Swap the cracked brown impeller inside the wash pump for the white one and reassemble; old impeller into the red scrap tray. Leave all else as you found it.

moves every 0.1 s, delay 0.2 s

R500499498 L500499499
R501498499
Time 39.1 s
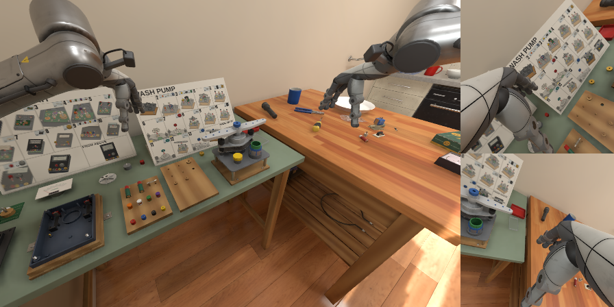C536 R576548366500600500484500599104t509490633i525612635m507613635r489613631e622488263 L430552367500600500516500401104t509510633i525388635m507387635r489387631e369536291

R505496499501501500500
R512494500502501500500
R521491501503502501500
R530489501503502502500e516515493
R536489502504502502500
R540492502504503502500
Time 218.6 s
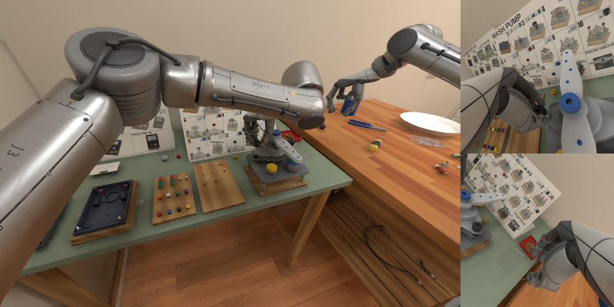C536 R596558395500600500439500579029t515528634i525573636m507573635r489543571e634535297 L522576372500600500571500430015t516465634i526436635m506433635r489453560e460514314

Lt501485496
Lt501485496
Lt501485495
L499502499t501485495
L499505499t501485495
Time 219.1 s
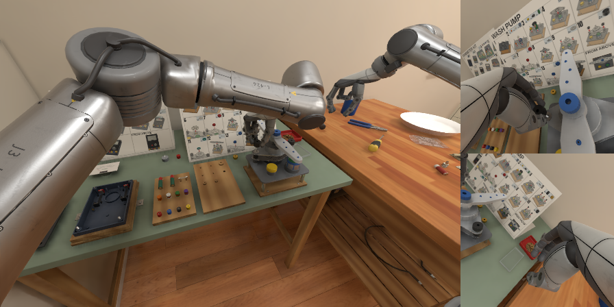C536 R596558395500600500439500579029t515528634i525573636m507573635r489543571e634535296 L522576372500600500571500430015t516465634i526436635m506433635r489453560e460514314

L498506499t501485496
L498505499t501485496
L499504499t501485496
L499504498t501485495
L499504498t501485495
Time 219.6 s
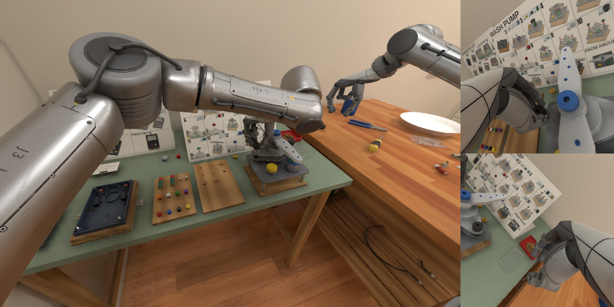C536 R596559395500600500439500579029t515528634i525573636m507573635r489543571e635535296 L522578372500600500571500430015t516465634i526436635m506433635r489453560e460515315

L499503499500504500500t501485495
L499502499500523500500t501485496
L499500498500543500500t501484495e457497505
L498500498499555499500t501482494i499508497m500509496
L498500498499555499500t501479493i498509497m500510496e447504504
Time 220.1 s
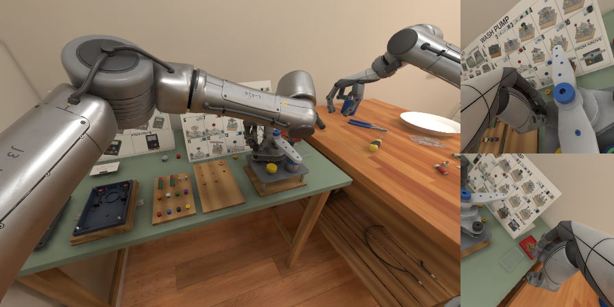C536 R595559395500600500439500579029t515528634i525573636m507573635r489543571e634535296 L522580373499600500555501417015t516465634i526436635m506433635r489453560e456516316

L498500498500536499500t501479492m500511495
Lt501478493
Lt501479493
Lt501479493
L499500499t501484495i499507498m499508497
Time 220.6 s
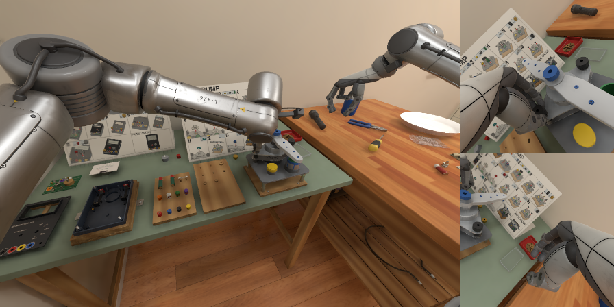C536 R596558395500600500439500579029t515528634i525573636m507573635r489543571e635535296 L523580372500600500497500400014t516465634i525436635m507433635r489453560e437516317

Lt500495499i500503499m500503499
Lt500501500i500499500m500499500
hold
L499500499500498500500i499499500m500499500
L499500499500482500500t500500499i500499500m500499500
L497499497500468500500t500502500i500497500m500497500
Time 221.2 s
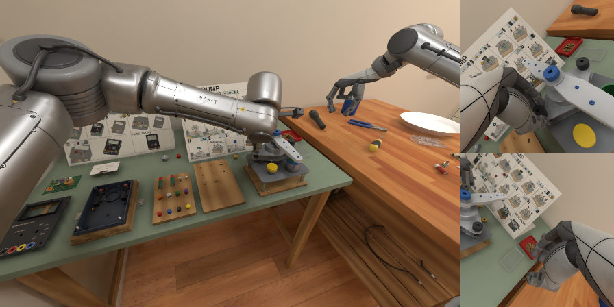C536 R596558395500600500439500579029t515528634i525573636m507573635r489543571e635535297 L522580372500600500498500400018t516467634i525434636m507431635r489453560e436516317

L491500486501474500500t499506500i500492500m500494500r500501503
L485501478501488501500t499505500i500492499m500495500r500503506
L494501487i499497499m500498500r500503507
L512500502i499504498m500501500r500502507
L528499507t500499500i499506499e533505500
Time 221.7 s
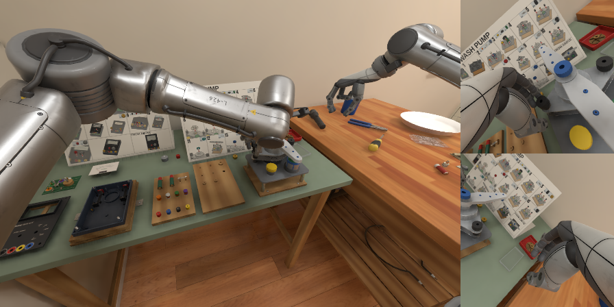C536 R595558395500600500439500579029t515528634i525573636m507573635r489543571e634535296 L518581367500600501530501405034t515472634i526419636m507426635r489455565e441514316

L532499506i500507499r500500503
L519499516i500506499
L499499526i500502500m500507498r500500501
L483498517i502498501
L476499499500501499500
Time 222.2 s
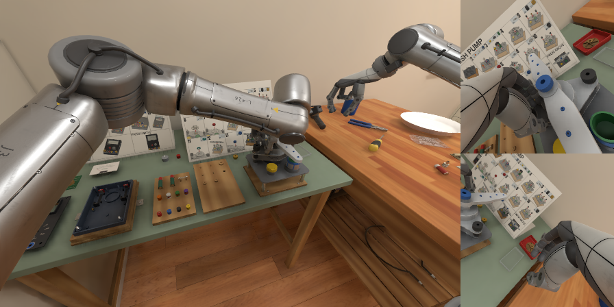C536 R596558395500600500439500580029t515528634i525573636m507573635r489543571e634535297 L528581374499600500531500405028t515472634i524429634m507426636r489456571e452516317

L473499491e474494500
L470498492
L482498482m500499500
L499500470t501495499
L515500480t500499500
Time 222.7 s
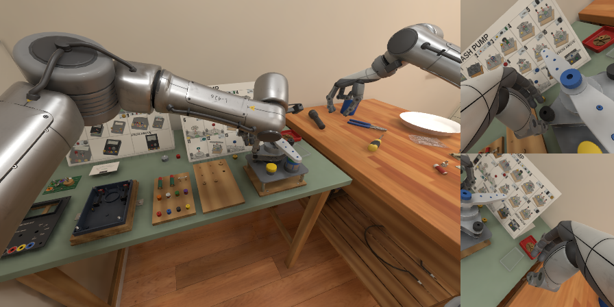C536 R595558395500600500439500579029t515528634i525573636m507573635r489543571e634535297 L517581374500600500530500405030t515474634i526427635m507427635r489457571e442515317

L524499499
L531499506i500503500
L532499505i500507499
L517498515i499506499m500504500e522507500
L498498526i500501500m500508499e509507502
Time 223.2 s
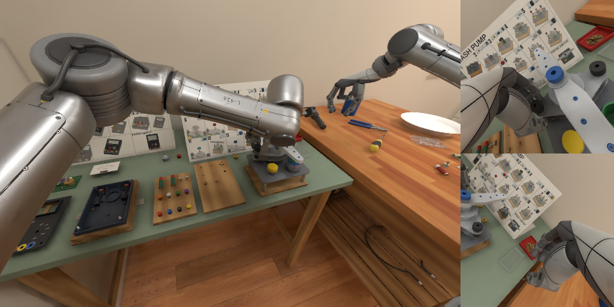C536 R596558395500600500439500580029t515528634i525573636m507573635r489543571e635535296 L526581370500600500530500405033t515472634i526425636m506420636r489457571e447515317

L484498517
L477500499i501497501m500501500
L473499491i500499500m500499500
L470499492
L482499482
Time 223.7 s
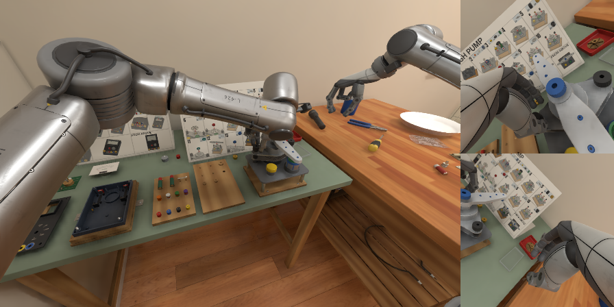C536 R595559395500600500439500579029t515528634i525573636m507573635r489543571e634535296 L522581375500600500530500404032t514476635i526427636m506428635r489457571e447517317

L499500471t501496499e497493497
L516498480t500499500
L525498499
L531499506
L531500506i501507499
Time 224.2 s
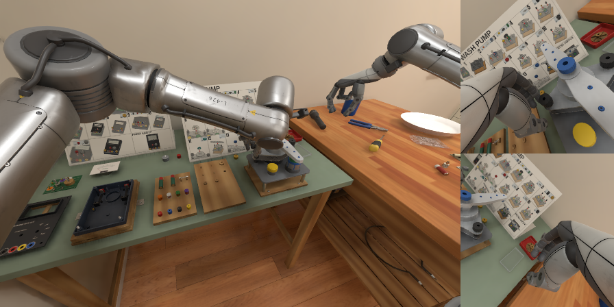C536 R596558395500600500439500579029t515528634i525573636m507573635r489543571e635535297 L520581368500600500530500405031t515472634i525422636m507427635r489457571e441514317

L517499515i500506499m501504499
L498498526i500501500m501508498
L484498517e492503502
L477499499m500501500
L473499491i500499500m500499500
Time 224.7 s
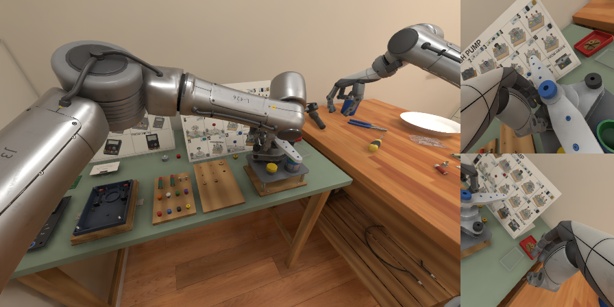C536 R596558395500600500439500580029t515528634i525573636m507573635r489543571e634535297 L527581376500600499530500405028t515472634i525429635m507427635r489457571e451518317

L470498492
L481499482
L499500470t501495499
L516499480t500499499e514497499
L525498499e527502500
